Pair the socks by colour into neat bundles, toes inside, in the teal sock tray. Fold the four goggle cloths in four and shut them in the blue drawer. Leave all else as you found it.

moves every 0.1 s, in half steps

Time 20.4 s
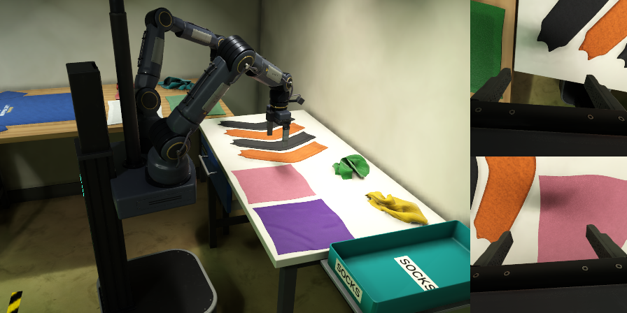C527 R544665611500600500540500408110e503570554 L482653729500600500540500408110e425565684

R498498499 L498498499
B501504499
B505513496
B510525492
B515536488
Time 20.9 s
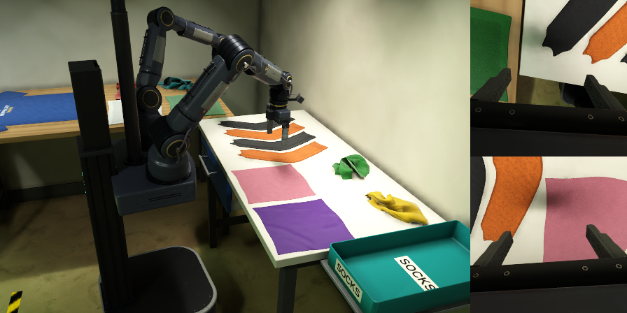C527 R544665616500600500538500407110e503570559 L484653736500600500538500407110e426565690

R498500504 L498502504 B519545485
B522552484
B523556482
B523555482
B522554483
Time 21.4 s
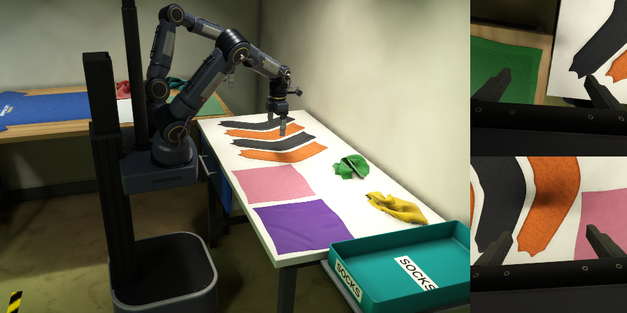C527 R545665640500600500532500405110e501570584 L494653763500600500532500405110e432565720

B520548485
B516538488
B512530490
B506517494
hold
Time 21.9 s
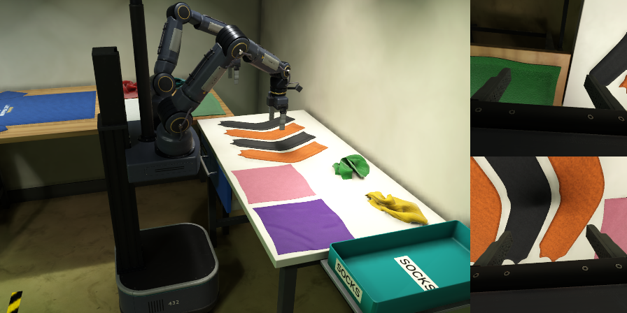C527 R547665653500600500528500404110e500570600 L500653778500600500528500404110e437564740

hold
hold
hold
hold
hold
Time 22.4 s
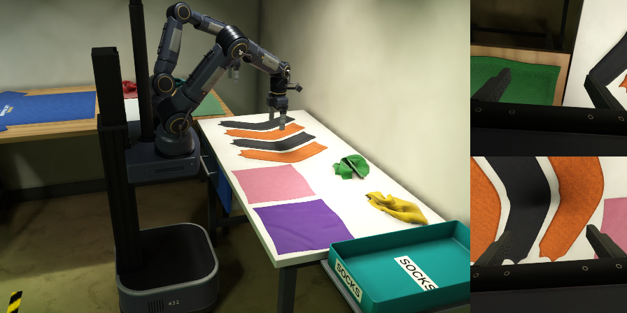C527 R547665653500600500528500404110e500570601 L500653778500600500528500404110e437565740

hold
R504502505502498496497 L500504479500502500497
R511506513503496495500 L502510458500506500492
R520512522505492491500 L505518437500510500500
R526514528507490488490 L505522419500512500486
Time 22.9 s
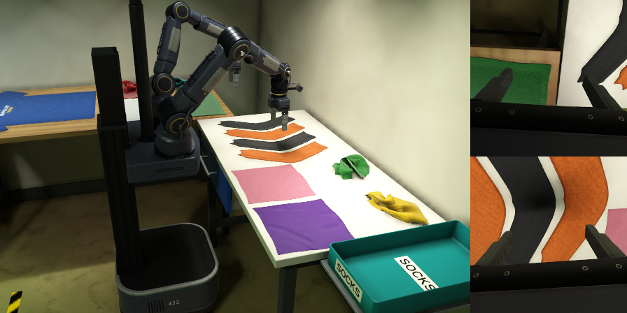C527 R550667657505600503533501405101e501571602 L501656767500600500523500403098e437564738

R528514529507490488500 L506524414501512498500
R527516530507490488494 L506524414500512500495
R527516530507490488500 L506524414500514500500
R528516531508490489495 L506526413500514500494
R528514529509488487500 L506524414500512500500
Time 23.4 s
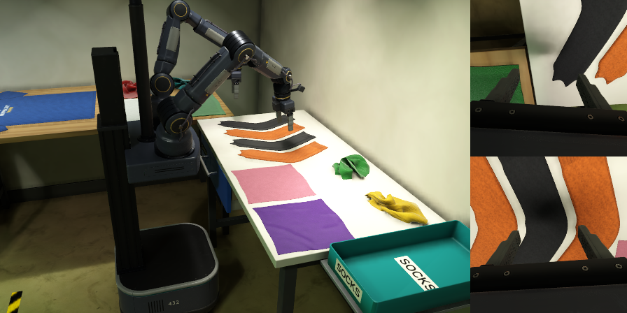C527 R558672665515598510542503409086e506575606 L503664744500600500511500401085e438562734

R526514528508490486494 L506524414500512500495
R527514530507490488500 L506524413498514499500
R528516531507490488495 L506526414498514499495
R528516529507490488500 L505526416500512500500
R527516530507490488494 L506524414500512500494
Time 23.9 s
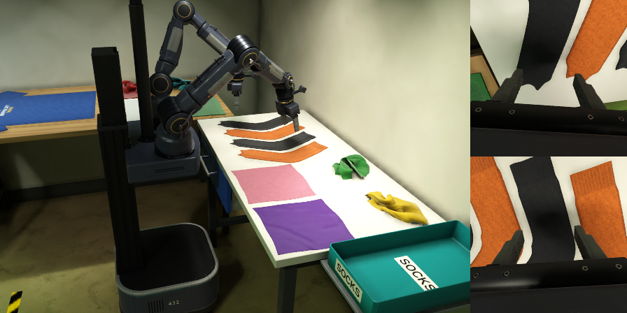C527 R567676674525595518551503414069e509579610 L505671720500600500499500400069e444562730

R527514530508490486500 L506524413500512500500
R527514530508490486495 L506526413500512500495
R527514530507490488500 L506526414498514499500
R529516530507490488494 L506524414498514499494
R527516530507490488500 L506524414500512500500
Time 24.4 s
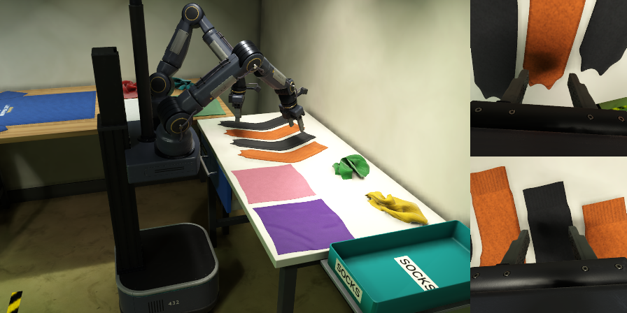C527 R575681683534590527560502420058e513585615 L507678696500600500486500401058e456564722

R527514530507490488495 L506526413500512500495
R527514530508490489500 L506526414500514500500
R526514528508490489497 L505524419498512499497
R520512522506492489500 L504518434498510499500
R513508518505494491500 L501512453500508500500
